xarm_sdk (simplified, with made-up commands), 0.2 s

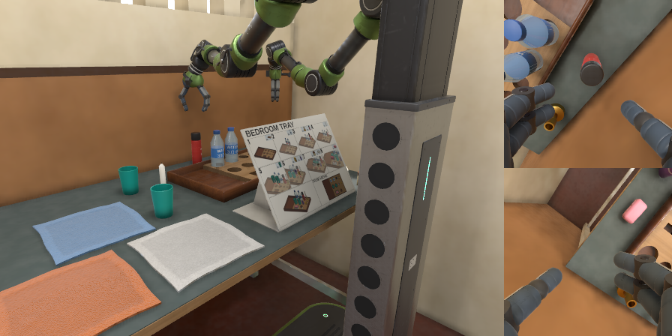R 704 -412 272, 0 0 -100, -69 73 0, 51, tips 0 -35 145, 12 34 147, -12 34 147. L 770 24 258, -2 -1 -100, 83 56 -2, 65, tips 0 42 145, 12 -40 147, -12 -41 146. Base. Camera -427 836 448, 69 -66 -31, -69 -72 0
right.set_servo_cartesian([704.4, -411.9, 271.9, 179.9, -0.1, -136.6])
right.set_gripper_position(345)
right.move_thumb(0.0, -34.7, 145.1)
right.move_index(11.5, 33.5, 146.6)
right.move_middle(-11.5, 33.6, 146.6)
left.set_servo_cartesian([770.5, 23.5, 257.5, -178.8, 0.1, 123.9])
left.set_gripper_position(441)
left.move_thumb(0.0, 41.9, 145.4)
left.move_index(11.5, -40.5, 146.5)
left.move_middle(-11.5, -40.7, 146.3)
base.move(0.0, 0.0, 0.0)

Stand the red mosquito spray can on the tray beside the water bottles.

right.set_servo_cartesian([704.7, -412.1, 236.8, 179.9, -0.1, -136.6])
right.set_gripper_position(346)
right.move_thumb(0.0, -34.6, 145.2)
right.move_index(11.5, 33.6, 146.5)
right.move_middle(-11.5, 33.2, 146.5)
left.set_servo_cartesian([771.2, 23.6, 222.7, -178.8, 0.1, 123.9])
left.set_gripper_position(444)
left.move_thumb(0.0, 42.2, 145.4)
left.move_index(11.5, -40.8, 146.5)
left.move_middle(-11.5, -41.1, 146.3)
